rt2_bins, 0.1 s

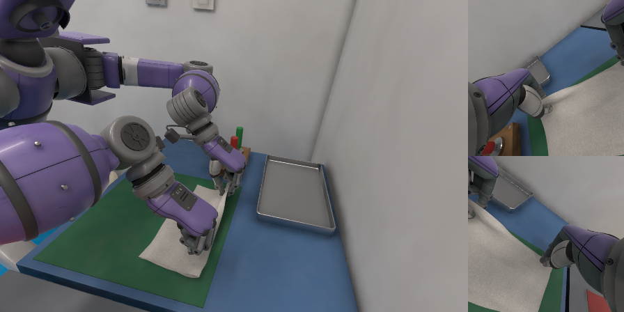R 550 -119 37, 1 0 -100, 100 -1 1, 0, tips 9 45 124, 19 46 124, 6 44 66, -10 41 58. L 561 55 38, 1 0 -100, -100 1 -1, 0, tips 16 -39 123, 17 -53 124, 6 -45 63, -11 -43 55. Base. Camera 661 -401 397, -17 86 -48, 97 24 9

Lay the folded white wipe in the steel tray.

0 131 128 134 128 128 128 255 128 128 128 128 128 128 128 128 130 128 127 129 128 128 134 128 129 128 255 128 128 128 128 128 128 128 128 128 128 128 128 128 128 128
